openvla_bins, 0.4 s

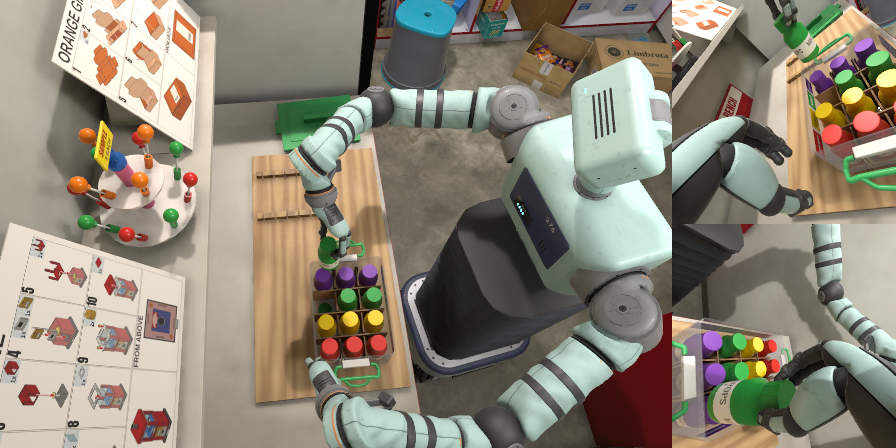R -13 44 929, -23 59 78, 64 69 -33, 30, tips 13 18 105, 18 60 105, 4 61 106. L -22 307 851, -2 44 90, 55 76 -36, 40, tips 12 -13 105, 18 -65 106, 3 -66 105. Base. Camera 1109, 1 -44 -90

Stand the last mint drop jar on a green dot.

119 183 111 128 121 116 47 128 128 128 128 128 128 128 128 128 128 129 128 128 128 128 127 128 128 128 128 128 128 128 128 128 128 128 128
